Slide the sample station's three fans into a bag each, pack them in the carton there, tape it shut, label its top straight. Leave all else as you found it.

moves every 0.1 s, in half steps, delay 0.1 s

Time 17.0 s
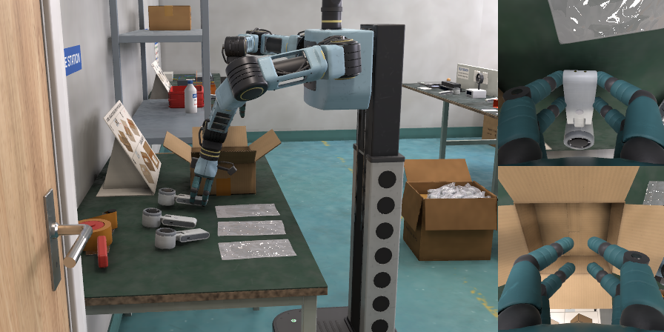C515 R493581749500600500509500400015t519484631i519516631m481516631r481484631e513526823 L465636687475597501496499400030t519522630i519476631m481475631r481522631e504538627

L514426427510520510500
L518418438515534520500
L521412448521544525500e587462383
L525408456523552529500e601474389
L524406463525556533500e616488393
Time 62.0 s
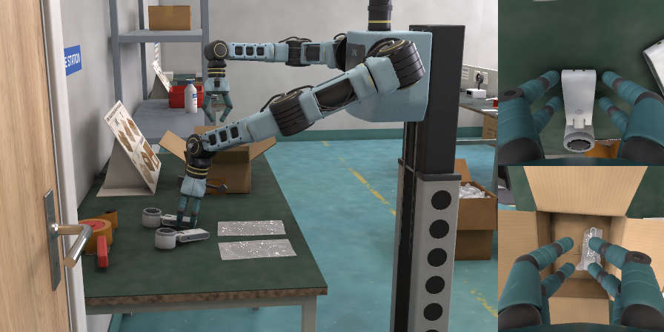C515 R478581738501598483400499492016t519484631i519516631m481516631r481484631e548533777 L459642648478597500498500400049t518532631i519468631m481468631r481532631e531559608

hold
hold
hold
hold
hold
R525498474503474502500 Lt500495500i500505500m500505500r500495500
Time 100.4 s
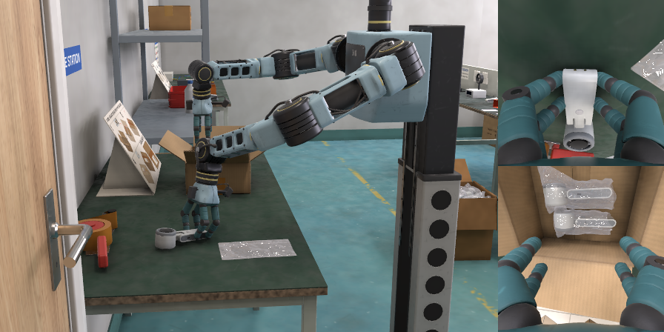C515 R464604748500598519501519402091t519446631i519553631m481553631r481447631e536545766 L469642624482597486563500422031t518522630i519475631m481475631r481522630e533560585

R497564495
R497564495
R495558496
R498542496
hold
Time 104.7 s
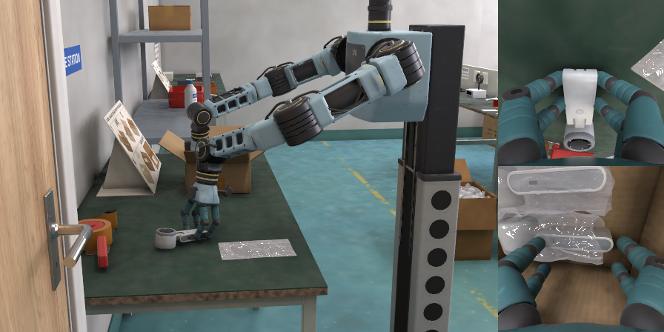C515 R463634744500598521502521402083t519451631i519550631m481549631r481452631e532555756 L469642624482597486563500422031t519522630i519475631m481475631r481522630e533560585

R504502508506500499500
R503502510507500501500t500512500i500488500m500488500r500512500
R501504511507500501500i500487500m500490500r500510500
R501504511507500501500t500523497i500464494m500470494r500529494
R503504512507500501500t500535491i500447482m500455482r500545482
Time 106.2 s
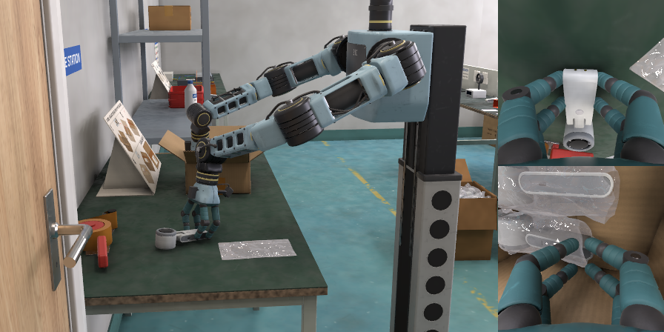C515 R463633746500596529502529404010t519490628i519515630m481515631r481485630e531555755 L469642624482597486563500422031t518522630i519476631m481475631r481522630e533560585

R501508506t500494503r500498501
R501496506t500493503m500501500
R502480504t500492504
R503458505494498501500t500492503
R506438505489498501500t500497501
R511420506477498500500t500501499
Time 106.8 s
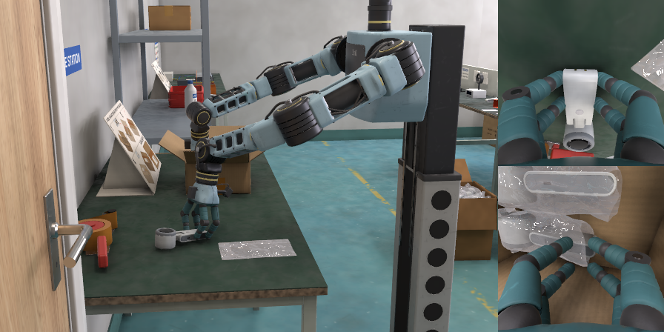C515 R462630747500596528502528404018t519482632i519516631m481516631r481484631e532553758 L469642624483597485563500423031t518522630i519476631m481475631r481522630e532560585

R515408507467500500500
R515400510461500497500t500502499
R517398511458498498500
R514420508466498498500t500501500
R509450505
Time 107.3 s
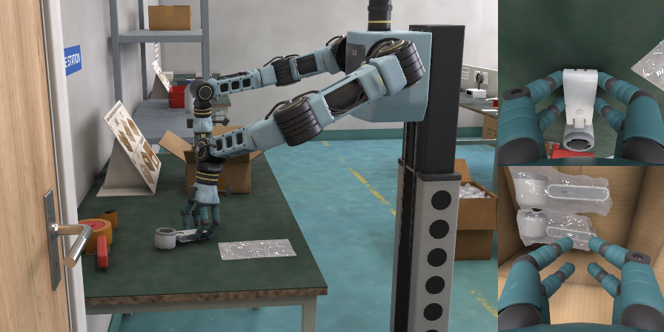C515 R465611749499600504503504400016t519484631i519516631m481516631r481484631e539547768 L469642624482597486563500422031t518522630i519476631m481475631r481522630e533560585

hold
hold
hold
hold
hold
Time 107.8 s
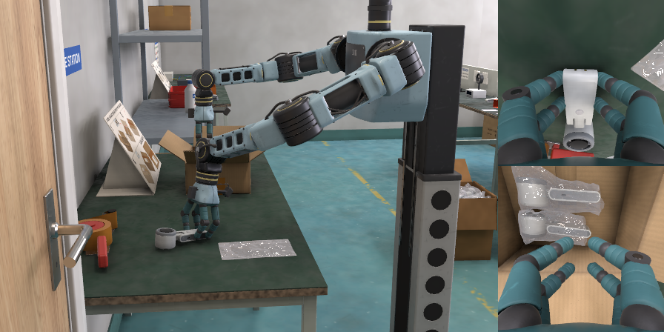C515 R465608749500600500503500400016t519484631i519516631m481516631r481484631e540546769 L469642624482597486563500422031t518522630i519476631m481475631r481522630e533560585

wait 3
R509454495 L502474497
R519410489 L505450497502504501500
R529374477e509458517 L514428488502518507500
R541368461 L526420477504534511500
R561390426501498498500 L535416469503548515500
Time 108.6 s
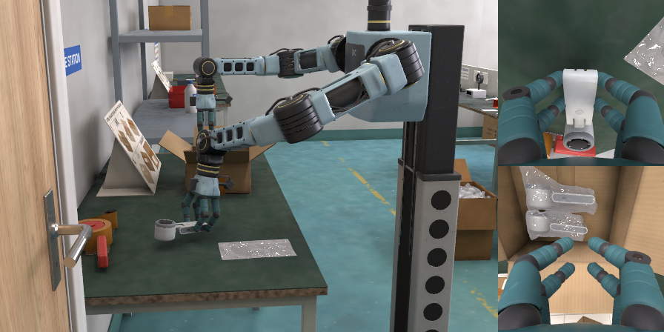C515 R469593746499600500503500400016t519484631i519516631m481516631r481484631e542541772 L470633623479597488557502418031t518522630i519476631m481475631r481522630e533556577

R580422392501494498500 L539416464505556517500
R595454364501492498500 L540416465505558517500e545454398
R602474351500490500500 L540418465506558518500e551452403
R607486345498490499500 L540418465506558518500
R607490342498490499500 L541418464506558518500
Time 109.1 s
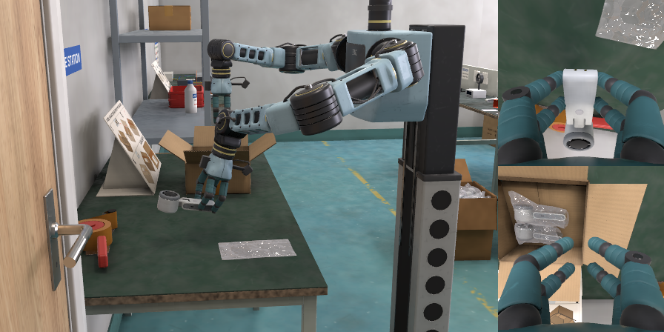C515 R487582718498600501509501400016t519484631i519516631m481516631r481484631e542539772 L478615616464593504518511402030t518522630i519476631m481475631r481522630e542548557

R607494340498490499500e451514456 L540422463506558518500
R604500340498492499500e439518439 L539426464505558519500
R596508336498492499500e428524417 L533436468505558519500
R586520336498494499500e423526398 L530446472505560519500
R573530336 L525452474506560518500
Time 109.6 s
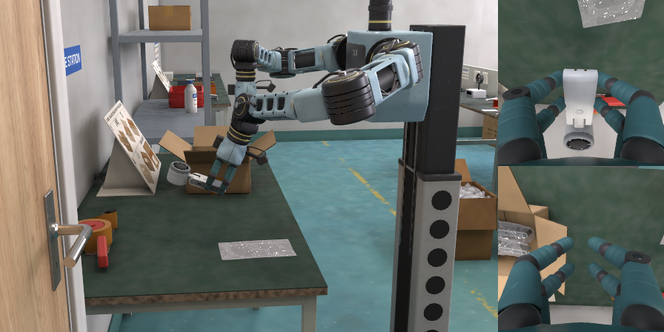C515 R504583690498600501513501401016t519484631i519516631m481516631r481484631e530543760 L484603611458588521481514403030t518522630i519476631m481475631r481522630e557541542

R563542336 L524456476506558518500
R552550337497498500500 L524458476506558518500
R547558338 L524458476505558519500
R544568341 L523458477507558521500
R541576349 L523458477507558521500
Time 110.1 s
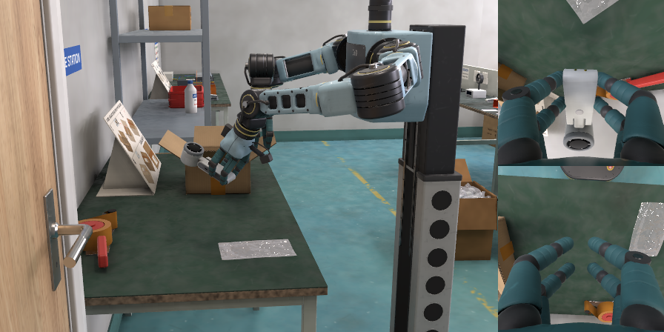C515 R513593658499600501515501401016t519484631i519516631m481516631r481484631e519550733 L488595606461582541443513419030t518522630i519476631m481475631r481522630e569537536

R537590369 L523460477508558519500
R533602391 L523460477508558519500
R527614417 L523460477506558518500
R524620437 L523458480505558519500
R521626451 L523458480505558519500m500548468r500456473
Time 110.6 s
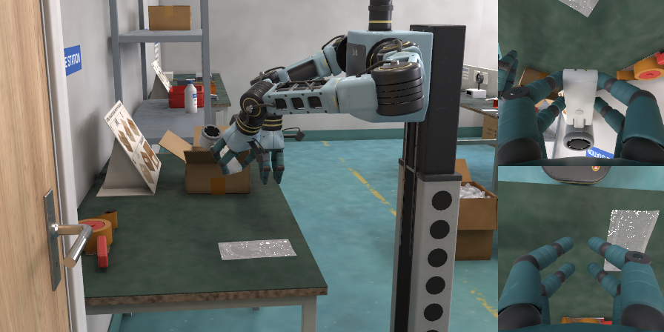C515 R519613637499600501515501401016t519484631i519516631m481516631r481484631e520559713 L493587602471576558415507448030t518522630i519476631m481475631r481522630e576535534

R518622458 L522460482506556518500
R512590472 L516470487506540515500
R510552485 L511482493504524508500
L506492499
hold
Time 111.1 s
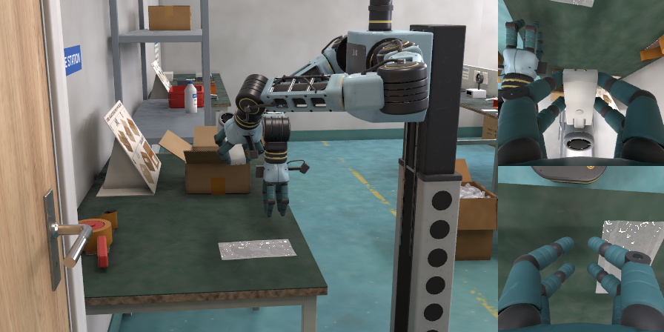C515 R521629631499600501515501401016t519484631i519516631m481516631r481484631e524565707 L496582599480572567404500472030t518522630i519476631m481475631r481522630e577535533

hold
R502500501
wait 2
R500498503 L502498504
L502498507
hold
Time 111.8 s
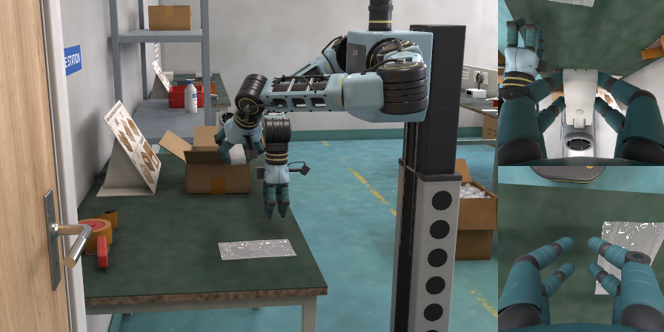C515 R521629631498600500515500401016t519484631i519516631m481516631r481484631e524565707 L496582599481572567404500472030t518522630i519476631m481475631r481522630e577535533

R500500503
hold
Lt501471488i500546469
L502498501
hold
B500504500
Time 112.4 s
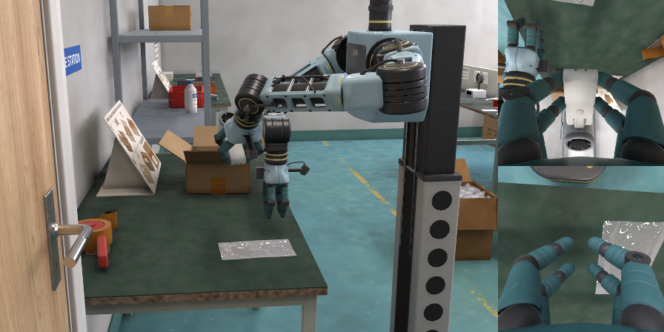C515 R521629631498600500515500401016t519484631i519516631m481516631r481484631e524565707 L496582599481572567404500472031t519523630i519476630m481476631r481522631e577535533

B499514500
B499528500
B498539500
B498544500
B498542500
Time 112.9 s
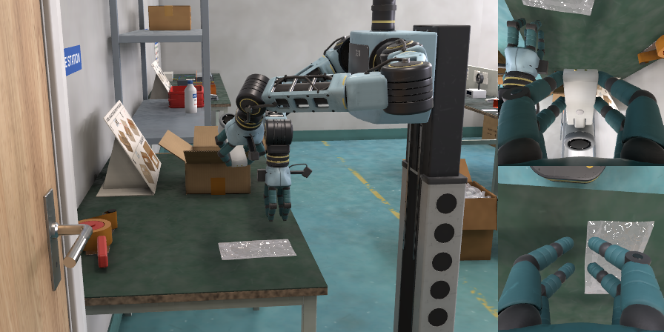C515 R522629619498600500515500401016t519484631i519516631m481516631r481484631e526565692 L497582587481572567404500472031t519523630i519476630m481476631r481522631e579535518

R502498504 L502498504 B499533500
B499520500
hold
hold
hold
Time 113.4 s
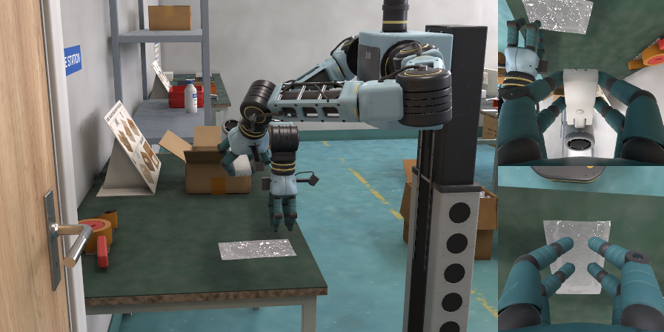C515 R524629607498600500515500401016t519484631i519516631m481516631r481484631e527565684 L499582575481572567404500472031t519523630i519476630m481476631r481522631e580535509

hold
hold
hold
hold
hold
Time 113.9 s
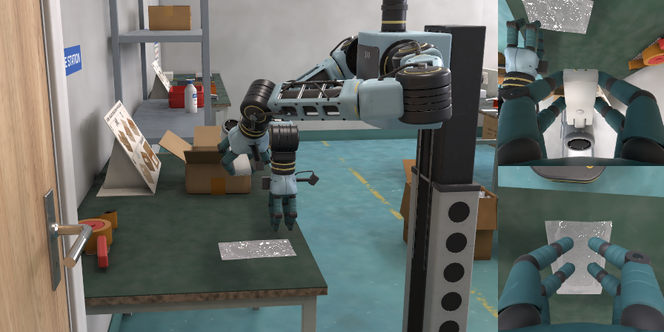C515 R524629607498600500515500401016t519484631i519516631m481516631r481484631e528565683 L499582575481572567404500472031t519523630i519476630m481476631r481522631e580535509

hold
hold
hold
hold
hold
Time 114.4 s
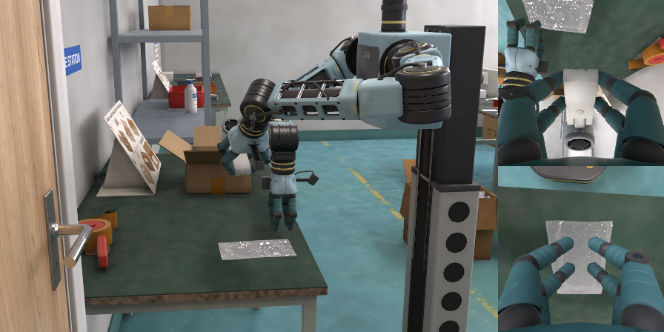C515 R524629607498600500515500401016t519484631i519516631m481516631r481484631e528565683 L499582575481572567404500472031t519523630i519476630m481476631r481522631e580535509

R502524507500504500500
R504548511499506502500
R505564509
R505562507
R503550505
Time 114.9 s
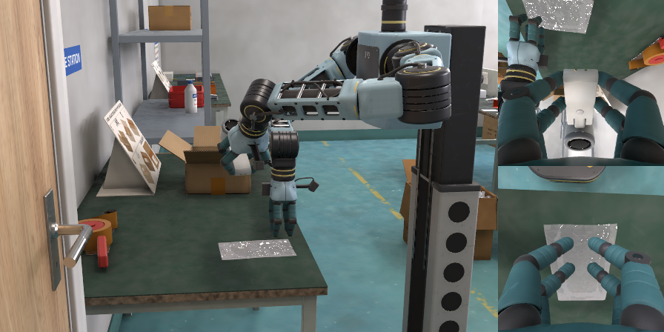C515 R524636608498600500512500401016t519484631i519516631m481516631r481484631e530569683 L499582575481572567404500472031t519523630i519476630m481476631r481522631e580535509

R502534504
R500520503
hold
hold
hold
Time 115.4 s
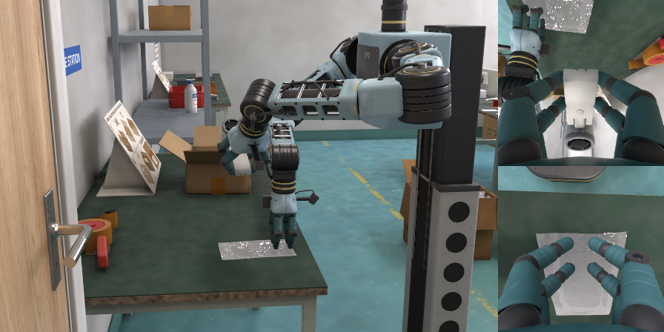C515 R524642608498600500512500401016t519484631i519516631m481516631r481484631e531570683 L499582575481572567404500472031t519523630i519476630m481476631r481522631e580535509

hold
R502500501
R502504501
R502506501
R503508502
R503508502
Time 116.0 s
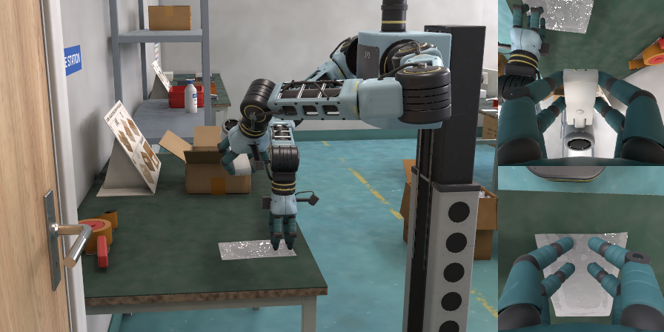C515 R524643608498600500512500401015t519484631i519516631m481516631r481484631e531570683 L499582575481572567404500472031t519523630i519476630m481476631r481522631e580535509

hold
R502508501
Ri500500501
hold
Rt500499501
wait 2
Rt500504500i500496500m500495500r500504500
R503506502
Rt500499500i500495500r500505500
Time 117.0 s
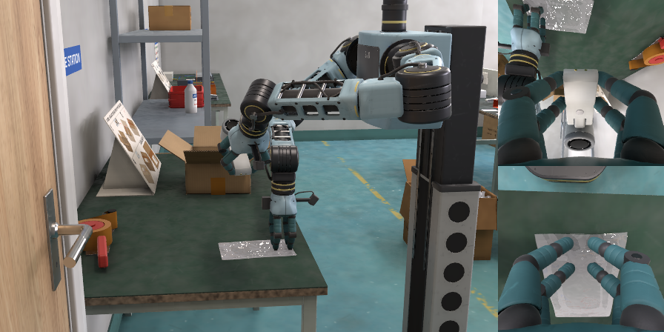C515 R524643608498600500512500401014t519485631i519515631m481514631r481486631e531570682 L499582575481572567404500472031t519523630i519476630m481476631r481522631e580535509

Rt500498500m500495500r500505500
Ri500496500m500495500r500505500
R502504504500500500500i500496500r500505500
R501506506i500496500m500495500r500505500
Ri500496500m500495500r500505500
